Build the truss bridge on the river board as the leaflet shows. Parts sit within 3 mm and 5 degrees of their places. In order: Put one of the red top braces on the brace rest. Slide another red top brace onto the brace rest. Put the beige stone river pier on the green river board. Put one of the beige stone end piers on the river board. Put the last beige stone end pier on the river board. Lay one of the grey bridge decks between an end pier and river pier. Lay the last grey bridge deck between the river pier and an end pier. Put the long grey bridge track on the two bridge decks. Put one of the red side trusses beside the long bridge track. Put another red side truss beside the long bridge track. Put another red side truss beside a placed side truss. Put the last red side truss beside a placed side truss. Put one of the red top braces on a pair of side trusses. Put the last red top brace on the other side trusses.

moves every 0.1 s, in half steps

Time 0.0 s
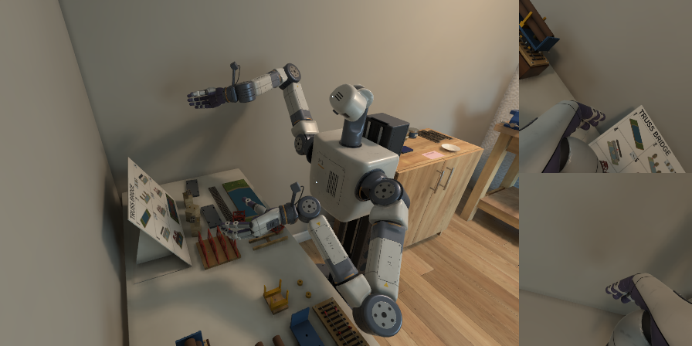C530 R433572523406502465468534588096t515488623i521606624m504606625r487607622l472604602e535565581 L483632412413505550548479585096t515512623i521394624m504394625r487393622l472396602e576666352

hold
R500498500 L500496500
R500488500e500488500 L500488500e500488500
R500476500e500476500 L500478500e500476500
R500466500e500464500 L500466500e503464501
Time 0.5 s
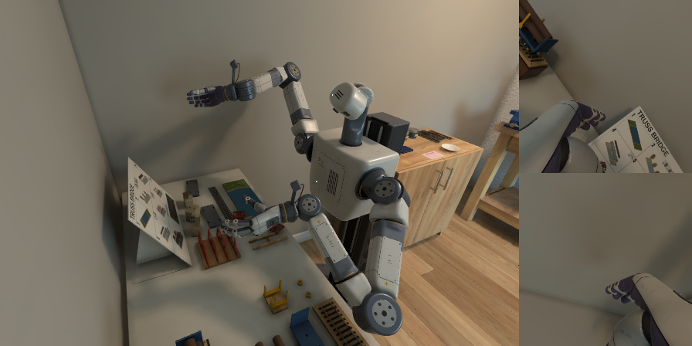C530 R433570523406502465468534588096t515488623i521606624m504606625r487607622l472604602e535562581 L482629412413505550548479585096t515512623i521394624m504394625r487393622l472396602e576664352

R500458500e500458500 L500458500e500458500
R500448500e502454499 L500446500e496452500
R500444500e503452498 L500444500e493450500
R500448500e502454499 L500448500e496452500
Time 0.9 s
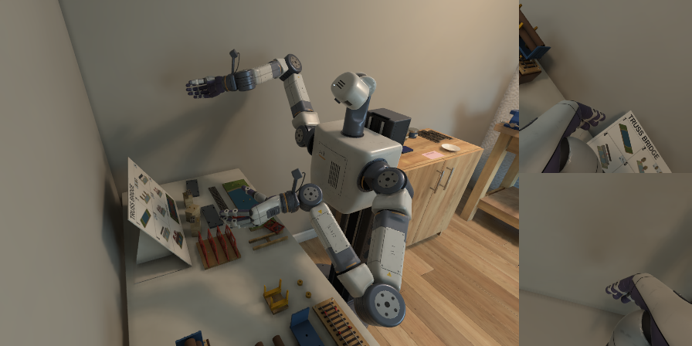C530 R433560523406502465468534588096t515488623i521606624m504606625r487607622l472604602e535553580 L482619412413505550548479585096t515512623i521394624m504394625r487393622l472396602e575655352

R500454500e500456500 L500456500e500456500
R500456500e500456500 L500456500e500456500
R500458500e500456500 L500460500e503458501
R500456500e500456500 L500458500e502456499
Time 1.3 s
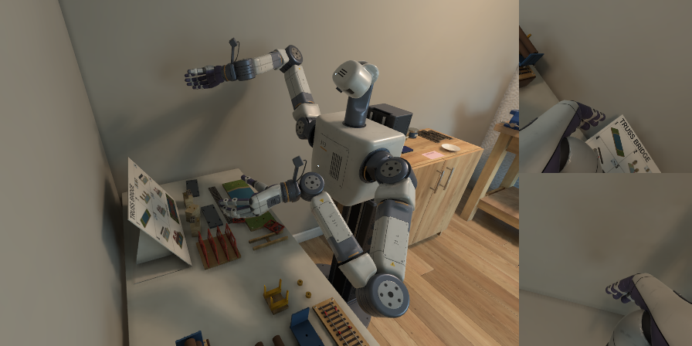C530 R433550523406502465468534588096t515488623i521606624m504606625r487607622l472604602e535544580 L482610412413505550548479585096t515512623i521394624m504394625r487393622l472396602e575646352

R500458500e498456501 L500458500e503456501
R500454500e500454500 L500452500e500454500
R500454500e500454500 L500452500e500454500
R500454500e500454500 L500454500e500454500
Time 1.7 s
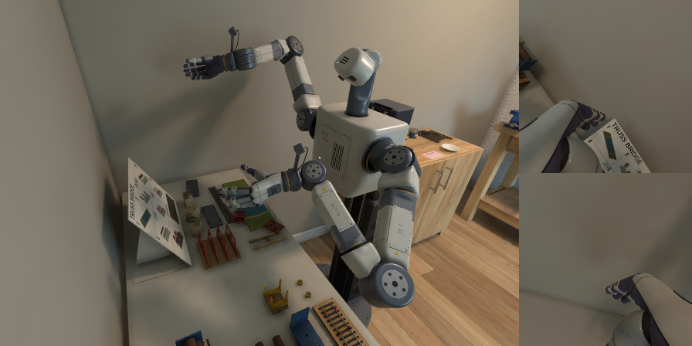C530 R433541523406502465468534588096t515488623i521606624m504606625r487607622l472604602e535535580 L482601412413505550548479585096t515512623i521394624m504394625r487393622l472396602e575637352

R500456500e500456500 L500456500e502456499
R500458500e500456500 L500458500e502458499
R500458500e500456500 L500458500e502456499
R500456500e500456500 L500456500e500456500
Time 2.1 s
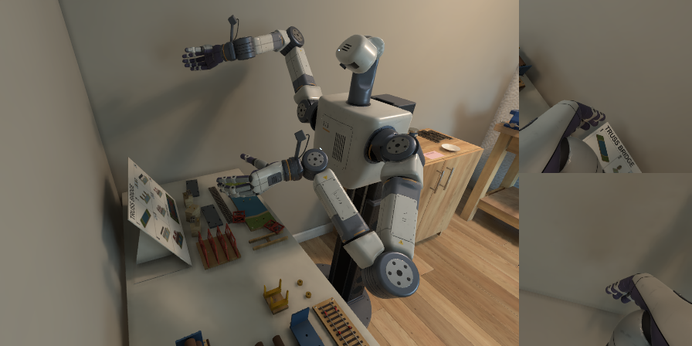C530 R433532523406502465468534588096t515488623i521606624m504606625r487607622l472604602e535526580 L482592412413505550548479585096t515512623i521394624m504394625r487393622l472396602e575628352

R500456500e500456500 L500458500e500458500
R500458500e500458500 L500458500e500458500
R500464500e498460501 L500464500e504460500
R500472500e497464502 L500472500e509466499
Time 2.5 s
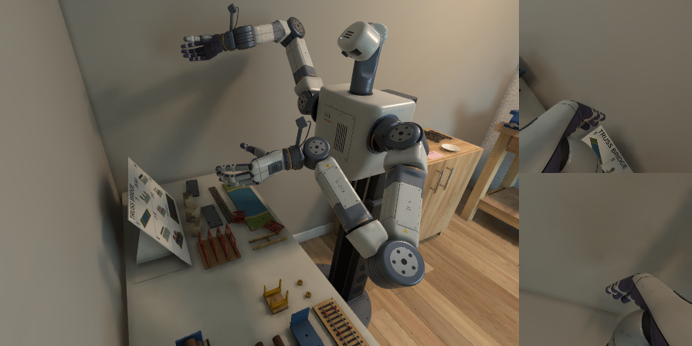C530 R433524523406502465468534588096t515488623i521606624m504606625r487607622l472604602e535517580 L482583412413505550548479585096t515512623i521394624m504394625r487393622l472396602e575619352

R500484500e497478502 L500486500e507480500
Re498492501
R500500500
hold
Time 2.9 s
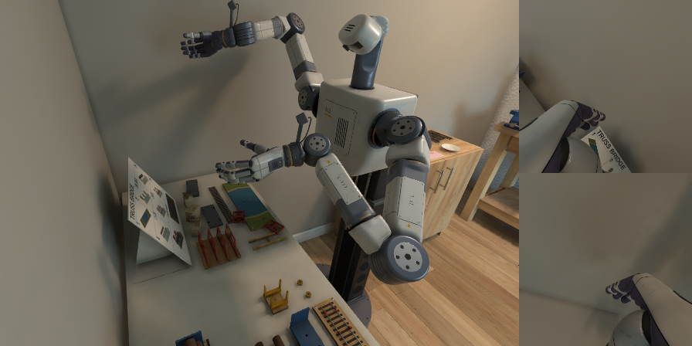C530 R433522523406502465468534588096t515488623i521606624m504606625r487607622l472604602e535515581 L483582412413505550548479585096t515512623i521394624m504394625r487393622l472396602e576617352

hold
hold
B500501499
B500508490
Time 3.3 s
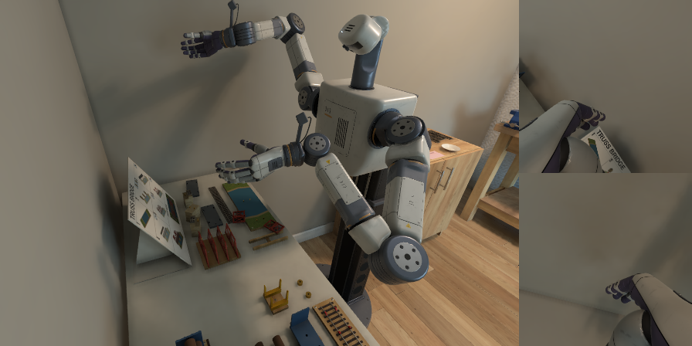C530 R434522523406502465468534588096t515488623i521606624m504606625r487607622l472604602e535515581 L482582412414505550548479585096t515512623i521394624m504394625r487393622l472396602e576617352

B500522473
B500537455
B499547442
B497551438
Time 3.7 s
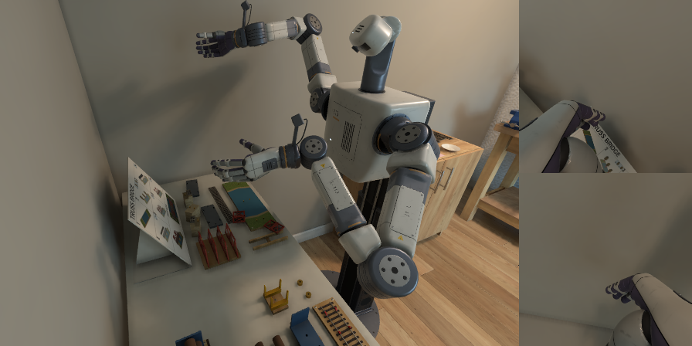C530 R448522530402501478480534592096t515488623i521606624m504606625r487607622l472604602e553515575 L481582414421505562560479578096t515512623i521394624m504394625r487393622l472396602e567617343

B495548442
R498502504 B494539452
B495524469
B497508488
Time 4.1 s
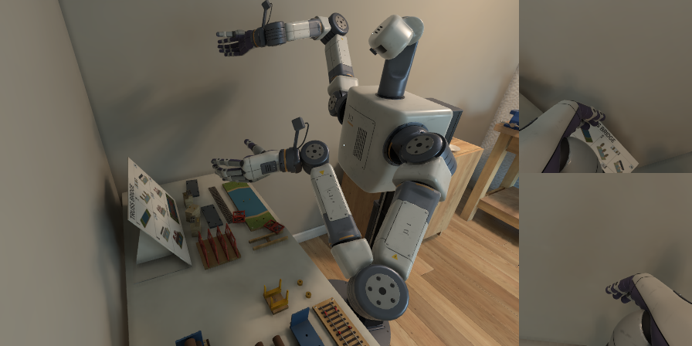C530 R464521534400501491492534594096t515488623i521606624m504606625r487607622l472604602e576515565 L482581415430505571569479569096t515512623i521394624m504394625r487393622l472396602e556617333

hold
hold
hold
hold
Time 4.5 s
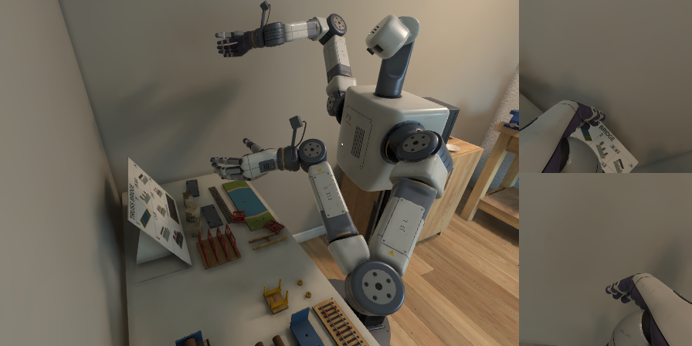C530 R463522536400502491492534594096t515488623i521606624m504606625r487607622l472604602e576515565 L481582416430505571569479570096t515512623i521394624m504394625r487393622l472396602e556617334

hold
hold
hold
hold
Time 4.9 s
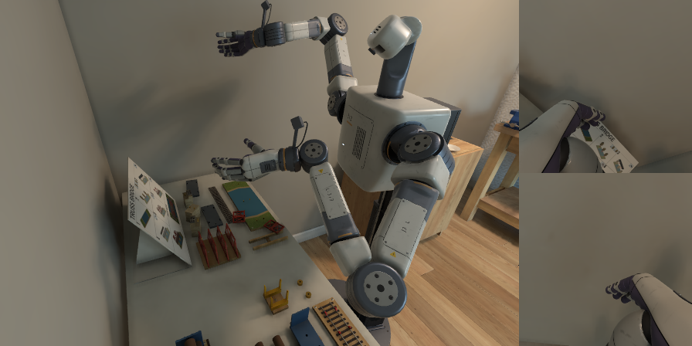C530 R463522536400502491492534594096t515488623i521606624m504606625r487607622l472604602e576515565 L482582416430505571569479570096t515512623i521394624m504394625r487393622l472396602e556616334

hold
hold
hold
Rr500498500
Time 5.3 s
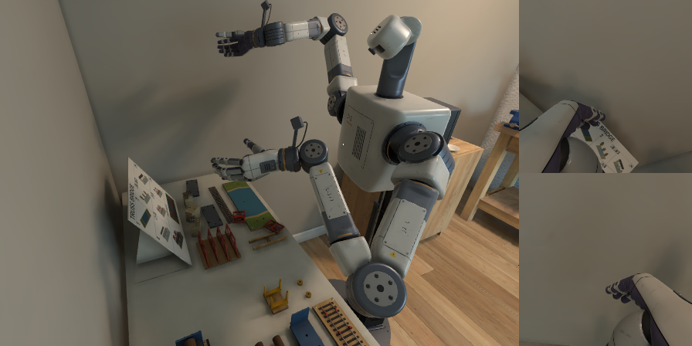C530 R463522535400502491492534594096t515488623i521606624m504606625r487607622l472604602e576515565 L482582416430505571569479570096t515512623i521394624m504394625r487393622l472396602e556616334

Ri501500500m501500500r500475500l501490505
Ri502500500m502500500r501445484l504460505
Rr502440459l507437484
Ri502500500r503460446l506447458
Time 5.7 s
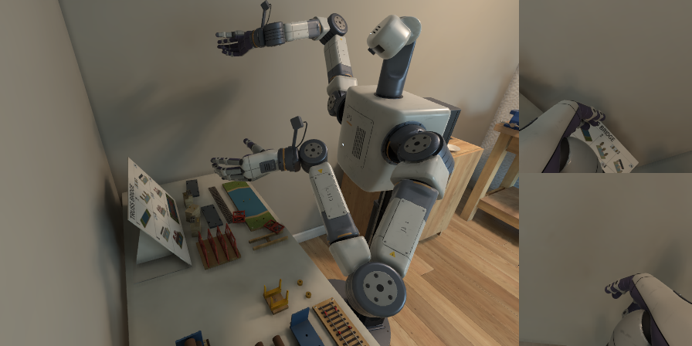C530 R463522536400502491492534594096t515488623i523605624m506606625r489546596l477552600e576515565 L482582416430505571569479570096t515512623i521394624m504394625r487393622l472396602e556616334

Rr502486460l503474456
Rl500496472
Rl500500492
Rr500500498l501500498
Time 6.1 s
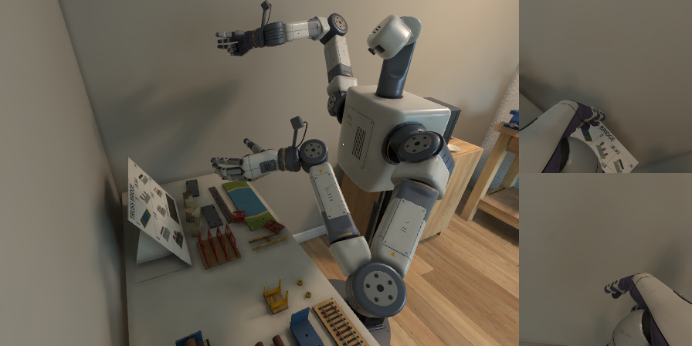C530 R463522536400502491492534594096t515488623i524605624m506606625r490540567l478538563e576515565 L482582416430505571569479570096t515512623i521394624m504394625r487393622l472396602e556616334

R500508500497498499500l501500498
R497522499491496496500l500501497
R492544498479492491500l500500498e496516514
R487568494468486488500l500500499e497522518 L501500502
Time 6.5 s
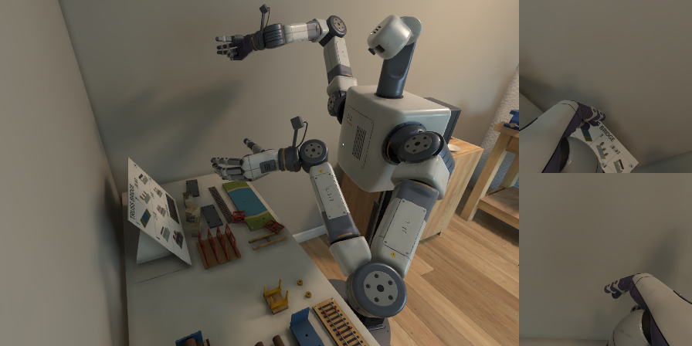C530 R463526535401504488490541591096t515488623i524605624m506606625r490540566l479539560e576517567 L482582416430505571569479570096t515512623i521394624m504394625r487393622l472396602e556616334

R486588487456482484500e494532526
R489604476447480480500e489544534
R493616463434478478500e488554539
R497624446422476476500e487564542
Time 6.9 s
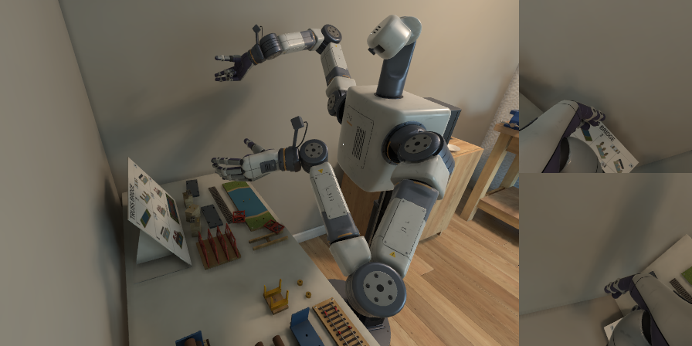C530 R460550528405508470487577563096t515488623i524605624m506606625r490540566l479539560e574525573 L482582416430505571569479570096t515512623i521394624m504394625r487393622l472396602e556617334

R506624430409476474500e485572543
R514612416399478473500e483582542
R522598402387480472500e483592542
R525578396379486470500e477600536
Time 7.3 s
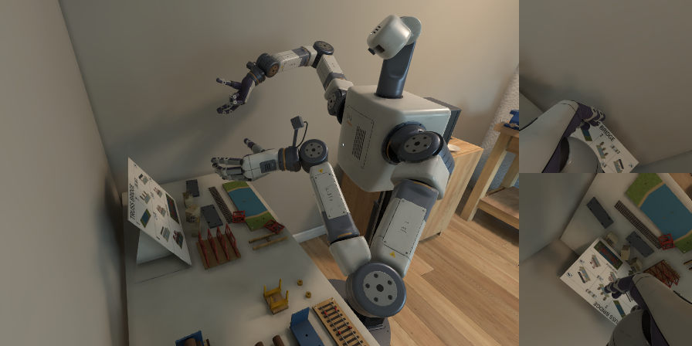C530 R464571510411496454499600494096t515488623i524605624m506606625r490540566l479539560e571541581 L482582416430505571569479570096t515512623i521394624m504394625r487393622l472396602e556617334

R526556397374492466500e474606531
R526536404370496462500e473612525
R520522417367504456500e471618519
R512516433366510450500
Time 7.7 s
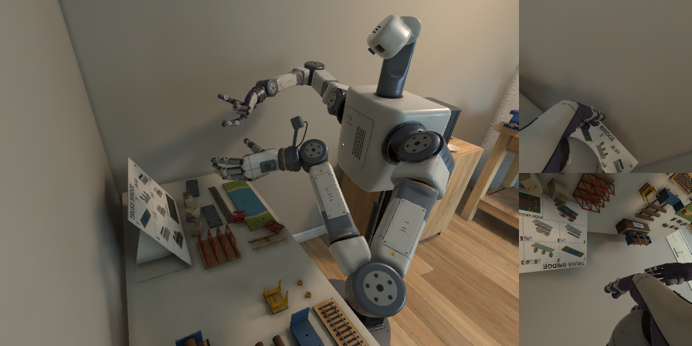C530 R468577493408483466521553418096t515488623i524605624m506606625r490540566l479539560e565561586 L482582416430505571569479570096t515512623i521394624m504394625r487393622l472396602e556616334

R502518448370514446500
R494526462377518442500
R490542471385522437500e464610481
R492560474396526431500e465602474
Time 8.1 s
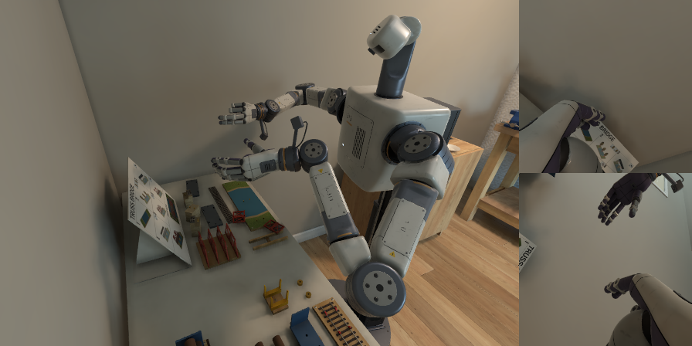C530 R467585486401505486511465407096t515488623i524605624m506606625r490540566l479539560e558585585 L482582416430505571569479570096t515512623i521394624m504394625r487393622l472396602e556617334

R497578474407526426500e468598468
R505592469419524427500e470592464
R516600463431522429500
R526600457443518429500
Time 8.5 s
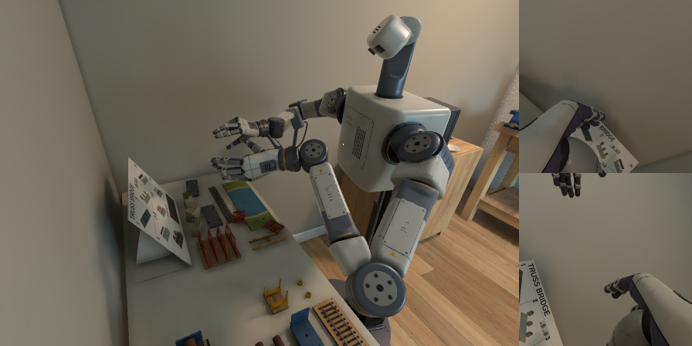C530 R468602481410542489474428436096t515488623i524605624m506606625r490540566l479539560e552604578 L482582416429505571569479570096t515512623i521394624m504394625r487393622l472396602e556617334

R536596454455516434500e479568459
R542586453464512442500e482556460
R544574456473510449500e484548463
R543560462481508455500e485538470
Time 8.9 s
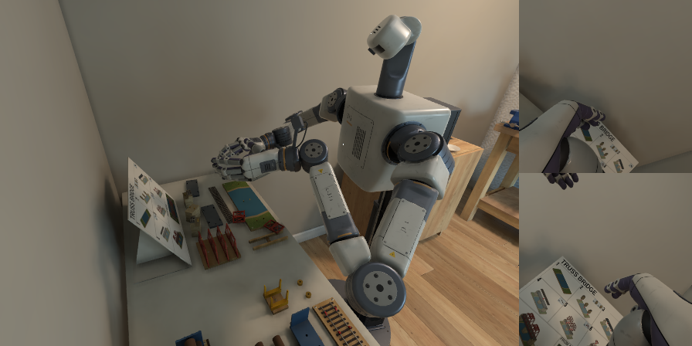C530 R478623470436574480436434462096t515488623i524605624m506606625r490540566l479539560e549616570 L482582416430505571569479570096t515512623i521394624m504394625r487393622l472396602e556617334

R538546469487504466500e488528475
R528532477491502475500e494520481
R515518487495502487500e497512490
R507508496499500494500e500504496
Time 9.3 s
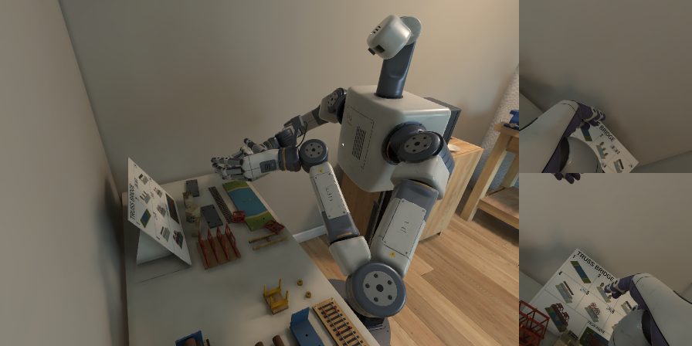C530 R483629466447582476426442467096t515488623i524605624m506606625r490540566l479539560e547621566 L482581416430505571569479570096t515512623i521394624m504394625r487393622l472396602e556617334

hold
R500500500
hold
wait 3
Le504528519
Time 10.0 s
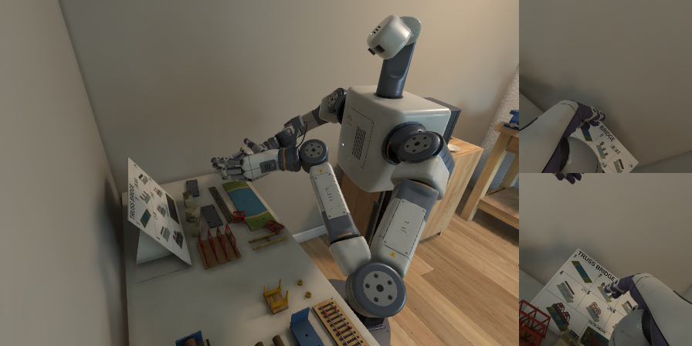C530 R484629466448582476426443466096t515488623i524605624m506606625r490540566l479539560e547621566 L482582416430505571569479570096t515512623i521394624m504394625r487393622l472396602e556617334

Le508556539
Le511572556
Le511570563
Le512570569
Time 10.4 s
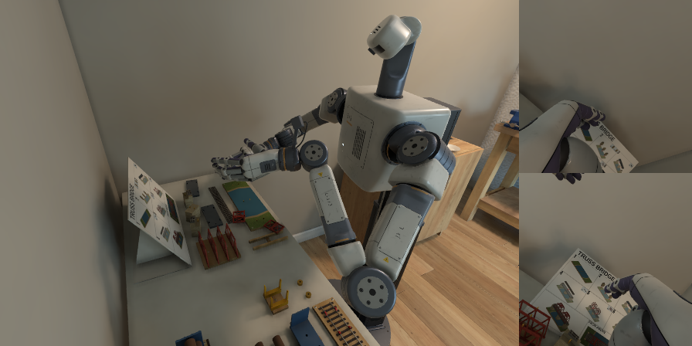C530 R483629466448582476426443466096t515488623i524605624m506606625r490540566l479539560e547621566 L482582416430505571569479570096t515512623i521394624m504394625r487393622l472396602e558629343

Le513566575
Le513562583
Le513556587
Le513550592
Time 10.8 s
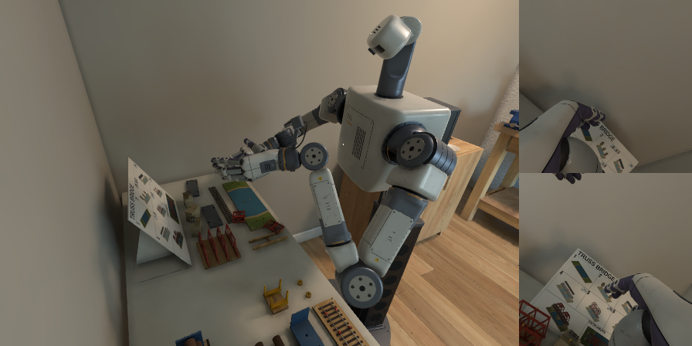C530 R483629466448582476426443466096t515488623i524605624m506606625r490540566l479539560e547621566 L482582416430505571569479570096t515512623i521394624m504394625r487393622l472396602e561641359

Le512544594
Le513538599
Rt500501500i500499500m500499500 Le513532603
R498506501501502497500t500512501i500485501m500488500 L501502502499502498500e510518570
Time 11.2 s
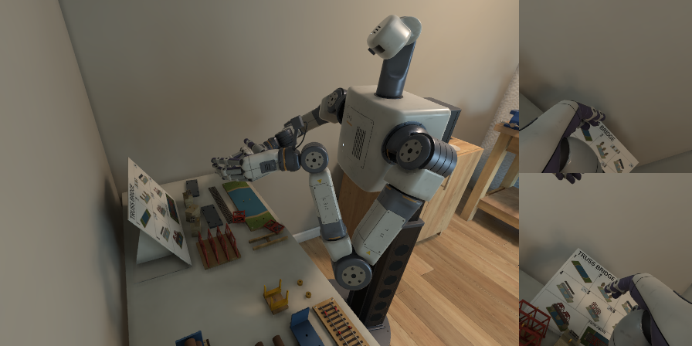C530 R483629466448582476426443466096t515488623i524605624m506606625r490540566l479539560e547621566 L482582416430505571569479570096t515512623i521394624m504394625r487393622l472396602e563649379

R498516501500502496500 L503506501496504498500e504506516
R498532504501504490500t500514501i500487500m500488500 L506516499493510495500e505494456
R495550507503508482500t500510500i500496500m500490500 L512526493489518493500e511492427
R491564512506512474500t500504500i500496500m500495500 L519538477486524492500e534492414
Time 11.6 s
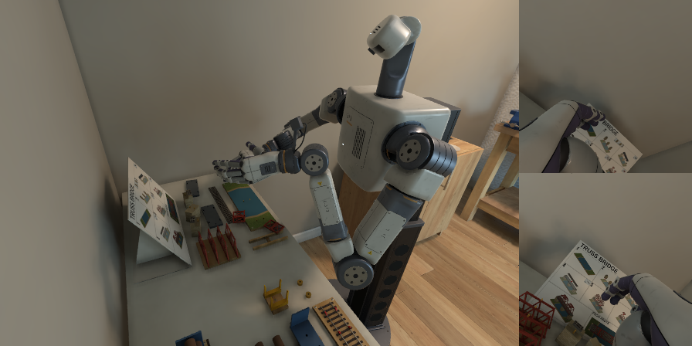C530 R483635467453586479421448468072t515503625i524589625m506592625r490540566l479539560e548622565 L483585416435511575573480566096t515512623i521394624m504394625r487393622l472396602e565649375

R488572516505514469500t500503500m500495500 L527548459481528495500
R486574520507516468500t500505500i500496500m500499500l500500499 L538552437479526500500
R488574519509518467500t500513500i500494500m500496500r500500498l500500498 L544550420481520506500
R488572519509518467500t500505500i500498500m500498500r499500500l500500499 L550548409481512511500
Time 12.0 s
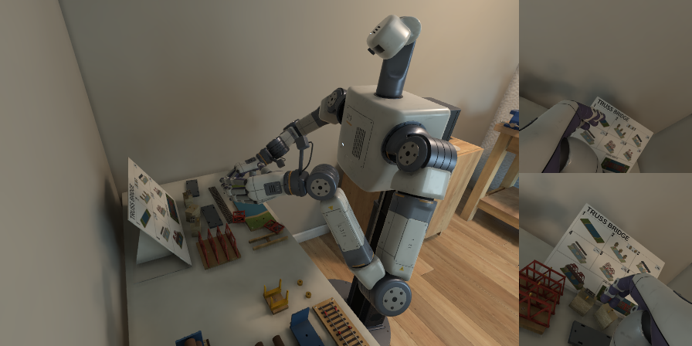C530 R481651471471595487408468475062t515510624i524585625m506588625r490540565l478539559e546625562 L491595405448522583583488555096t515512623i521394624m504394625r487393622l472396602e582648355

R486572520510516469500t500497500i500502500m501499500r500500501e481510479 L550544407480504514500
R484572521513516470500e480510477 L553542407480498514500
R487576521513518470500e481514471 L556540408479494512500
R488574519511518471500 L559538411478490510500
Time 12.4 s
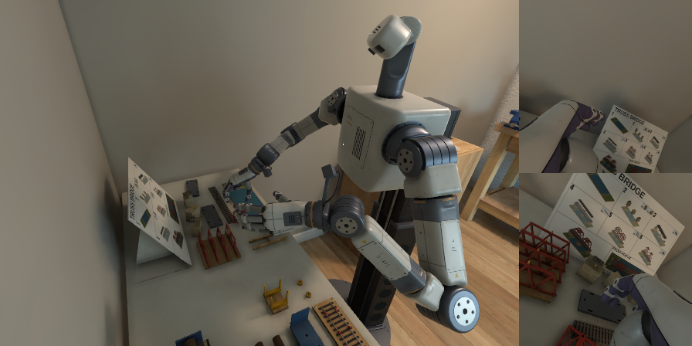C530 R479666475491600496402491485064t515508624i524587625m507586625r490540566l478539559e543628557 L501604386446529579583503555096t515512623i521394624m504394625r487393622l472396602e612642343

R490570515511514475500 L562538411474488508500
R494556510510510481500 L567536416472486507500
R497540506507508489500 L571532418471486505500
R499522503503504494500 L576528420470486503500
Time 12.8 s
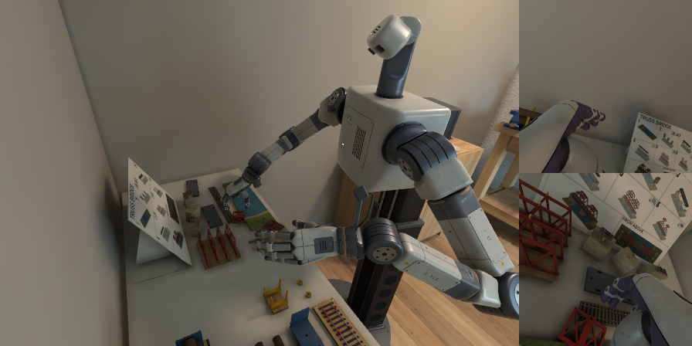C530 R478677478506600503400506493065t515507624i524587625m507586625r490540566l478539559e541631552 L514611368438540568578518560096t515512623i521394624m504394625r487393622l472396602e639632344

L579524420468484500500
L581522424465484499500e605436546
L583518427464484498500e587458568
L581514433463486496500e565490589
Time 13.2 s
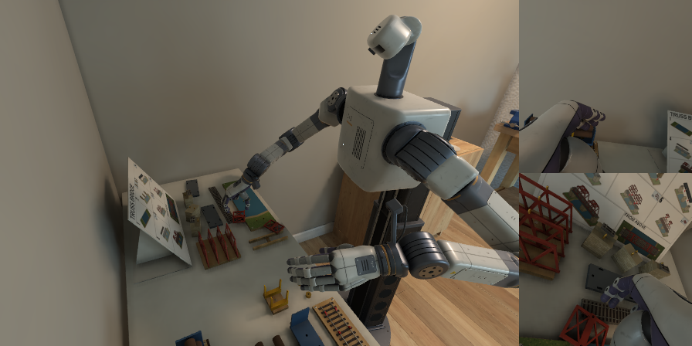C530 R478679478507600503400507494065t515507624i524587625m507586625r490540566l478539559e541631551 L530616351432554549571533562096t515512623i521394624m504394625r487393622l472396602e660619353

L582510437462488494500e543516602
L579506441461488492500e520532604
R500502500 L579502445463490491500e503544597
L575496450462490490500e492542583
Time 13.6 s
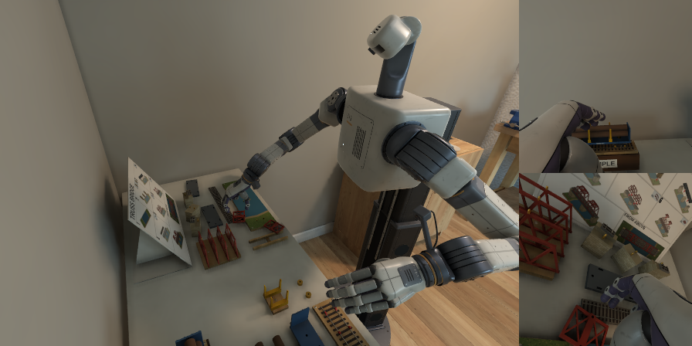C530 R478678478507600503400507494065t515507624i524587625m507586625r490540566l478539559e541631551 L544618340431566530568545559096t515512623i521394624m504394625r487393622l472396602e665625373

L574494453464490489500e500518564
L572492457463492487500e515490547
L571490459463494487500
L568486461462494485500e510492533
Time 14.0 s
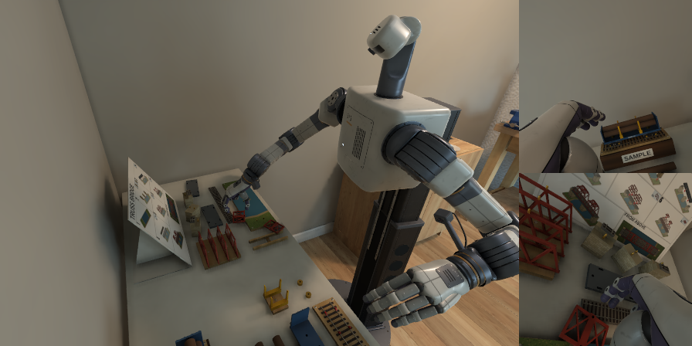C530 R478679478507600503400507494065t515507624i524587625m507586625r490540566l478539559e541631551 L562616328436577504569554549096t515512623i521394624m504394625r487393622l472396602e667625385

L562482464463494484500e495510531
L557482470466494485500e486516524
L550482474471496486500e484520516
L537486481478498490500e486518508
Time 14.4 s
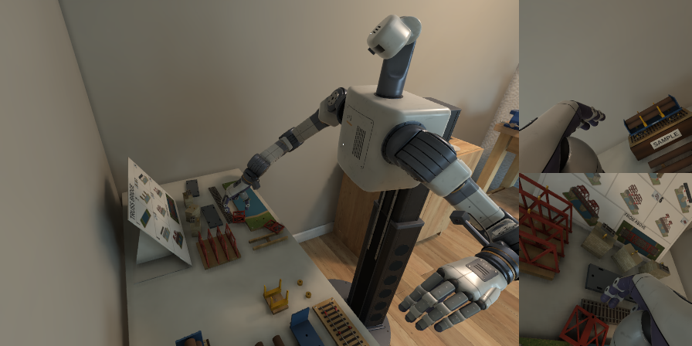C530 R478679478507600503400507494065t515507624i524587625m507586625r490540566l478539559e541631551 L574613321445581483573557538096t515512623i521394624m504394625r487393622l472396602e666628390

L525490488484500493500
L512496493491500496500
hold
hold
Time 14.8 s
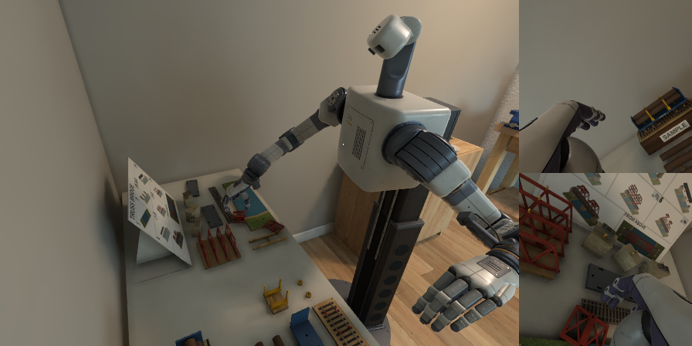C530 R478679478507600503400507494065t515507624i524587625m507586625r490540566l478539559e541631551 L577612319447582477575558534096t515512623i521394624m504394625r487393622l472396602e665629391

hold
hold
R501506502
R503516501
R505530501
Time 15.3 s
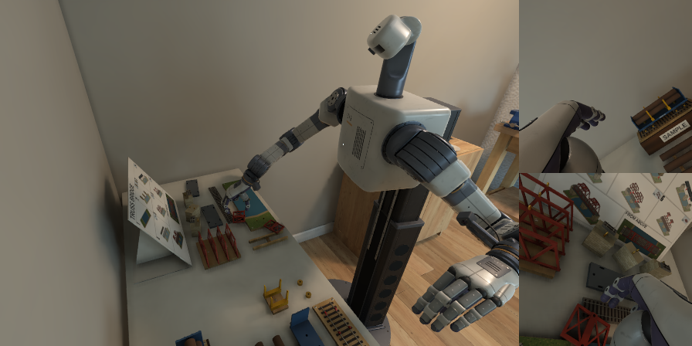C530 R479681478507600503400507494065t515507624i524587625m507586625r490540566l478539559e541632551 L577612319447582477574558534096t515512623i521394624m504394625r487393622l472396602e665629391

R507538500
R505532501
R503522501
R502512499
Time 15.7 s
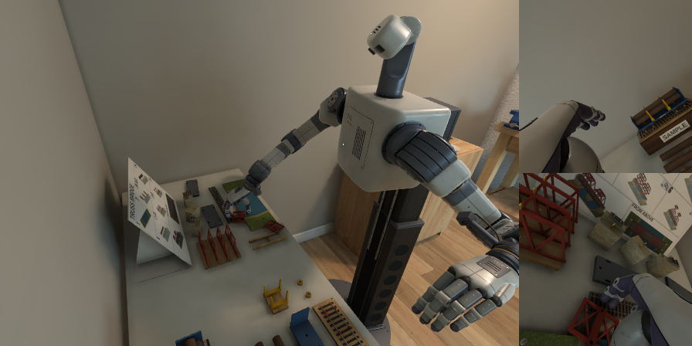C530 R480686478507600503400507494065t515507624i524587625m507586625r490540566l478539559e543633551 L577612319447582477574558534096t515512623i521394624m504394625r487393622l472396602e665629391

hold
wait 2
Rt500505500i500495500m500495500
hold
Ri500495500m500495500
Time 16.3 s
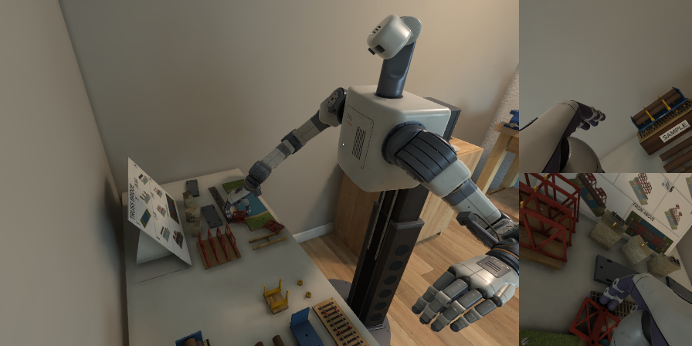C530 R480687478507600503400507494057t515511624i524583625m507582625r490540566l478539559e543634551 L577612319447582477574558534096t515512623i521394624m504394625r487393622l472396602e665629391

Rt500504500i500495500m500495500
Rt500504500i500495500m500495500
Rt500504500i500495500m500495500
Rt500504500i500495500m500495500
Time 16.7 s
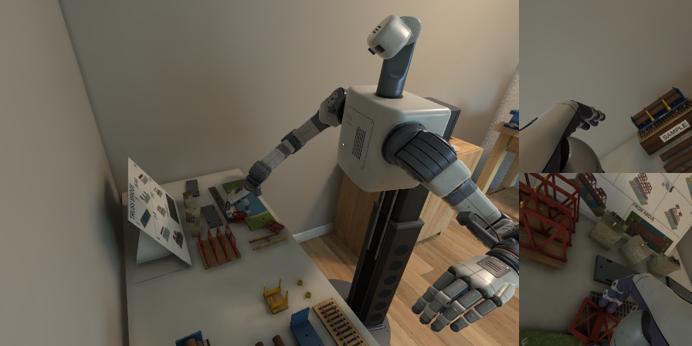C530 R480687478507600503400507494048t515514624i524578625m507578625r490540566l478539559e543634551 L577612319447582477574558534096t515512623i521394624m504394625r487393622l472396602e665629391

Rt500504500i500495500m500495500
R500500500t500504500i500495500m500495500
Rt500505500i500495500m500499500
Rt500505500i500495500
